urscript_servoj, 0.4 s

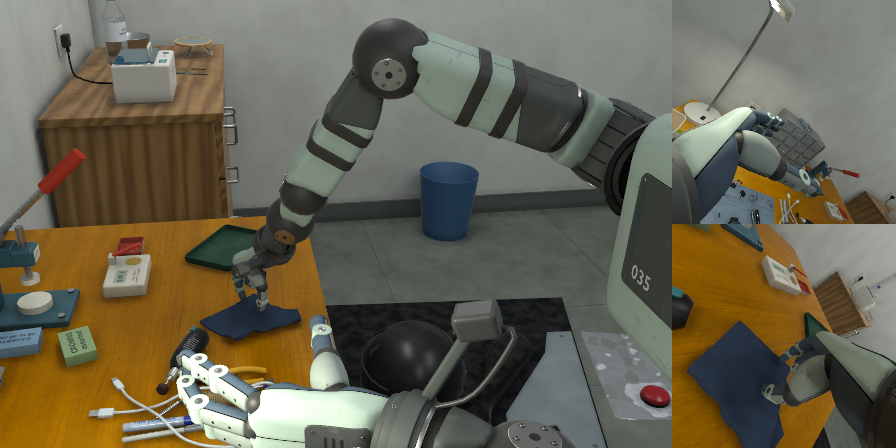R joints 116 9 -18 94 13 4 43, 523 -450 24, 0 0 -100, 53 -85 0, 24, tips 12 14 104, 13 65 105, 5 37 62, -9 34 56. L joints 138 47 13 128 -45 27 7, 523 110 334, 32 -95 3, -95 -32 4, 81, tips 13 10 103, 18 -89 104, 3 -89 105, -11 -90 102. Torso joints 655. Camera 527 520 628, -13 -89 -44, -99 14 0
servoj([2.0303, 0.1629, -0.3094, 1.6334, 0.2285, 0.0783, 0.7463]) # right
rq_move(179) # right
set_thumb([0.012, 0.014, 0.104]) # right
set_index([0.013, 0.065, 0.105]) # right
set_middle([0.005, 0.037, 0.062]) # right
set_ring([-0.009, 0.034, 0.056]) # right
servoj([2.4098, 0.8167, 0.2345, 2.2418, -0.7858, 0.4768, 0.1259]) # left
rq_move(0) # left
set_thumb([0.013, 0.010, 0.103]) # left
set_index([0.018, -0.089, 0.104]) # left
set_middle([0.003, -0.089, 0.105]) # left
set_ring([-0.011, -0.090, 0.102]) # left
set_torso([0.655])

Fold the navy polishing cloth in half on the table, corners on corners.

servoj([1.9983, 0.1670, -0.3004, 1.6128, 0.2309, 0.0892, 0.7558]) # right
set_thumb([0.013, 0.014, 0.104]) # right
set_middle([0.005, 0.037, 0.063]) # right
set_ring([-0.009, 0.034, 0.055]) # right
servoj([2.4088, 0.8159, 0.2353, 2.2413, -0.7859, 0.4773, 0.1262]) # left
